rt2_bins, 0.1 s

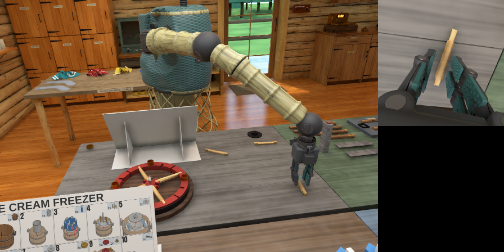R 967 -55 45, -1 0 -100, 57 82 0, 30. Base. Camera 1483 -850 696, -78 46 -43, 53 85 -5

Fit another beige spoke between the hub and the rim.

0 128 128 128 128 128 128 186 128 128 128
